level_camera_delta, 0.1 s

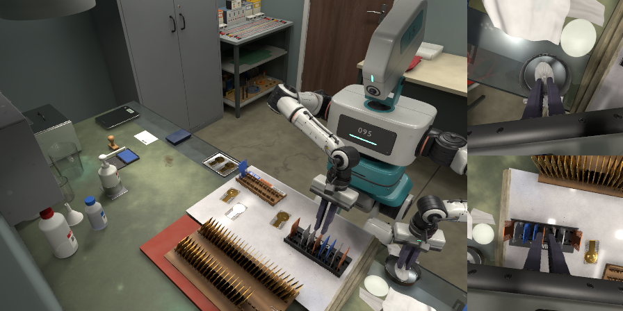R 257 807 674, -16 98 -14, -73 -2 68, 13. L 527 924 614, 0 100 0, -96 0 27, 10. Base. Camera 942, -2 60 80, 100 3 0

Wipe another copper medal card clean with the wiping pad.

R500500500 L500502500500500500491 B500500500
